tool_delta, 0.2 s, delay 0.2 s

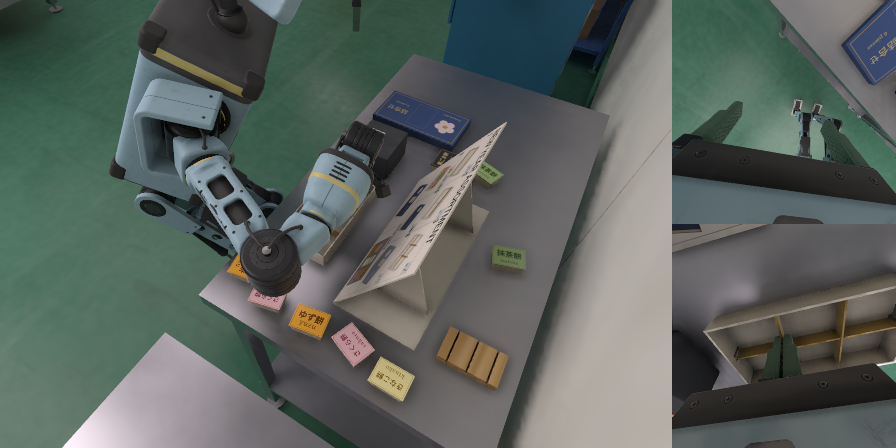R 18 788 665, -17 98 10, -53 -1 -85, 1. L 59 629 1244, 0 100 1, -5 1 -100, 110. Base. Camera 1677, 0 80 60, 100 0 0

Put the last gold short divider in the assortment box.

R502500511500500500499 L500500500 B500500500
